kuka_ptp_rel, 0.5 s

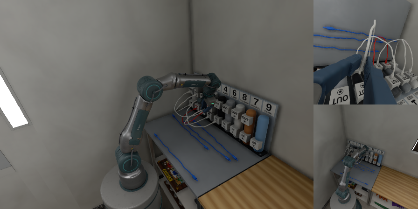R joints 3 22 84 24 73 0, 607 67 230, 6 39 -92, 16 91 39, 12. Torso joints 38. Base. Camera -55 -765 867, 33 82 -48, 89 -43 -13

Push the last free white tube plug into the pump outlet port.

PTP_REL {A1 -1.91, A2 11.78, A3 -14.75, A4 0.16, A5 4.75, A6 -3.41}
GRIP(9.9)
